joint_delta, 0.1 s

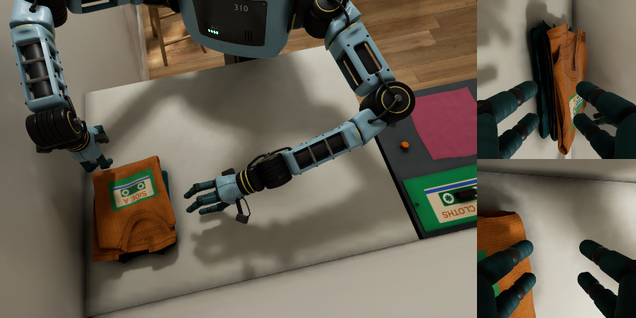R joints 118 32 -123 77 -68 92 5, 529 -252 113, -12 -21 -97, -85 -49 21, 43, tips 19 -30 131, 19 30 131, -19 30 131, -19 -30 131. L joints 72 50 -84 100 -82 19 -27, 586 42 85, 50 -77 -39, 15 -37 92, 36, tips 19 26 131, 19 -26 131, -19 -26 131, -19 26 131. Torso joints 559. Base. Camera 675 207 754, -33 -13 -93, -28 96 -4

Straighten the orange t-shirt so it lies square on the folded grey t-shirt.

R500500500500500500500499t500500500i500499500m500500500r500500500 L500490486480479473556501t500501500i500499500m500499500r500500500 B500500500
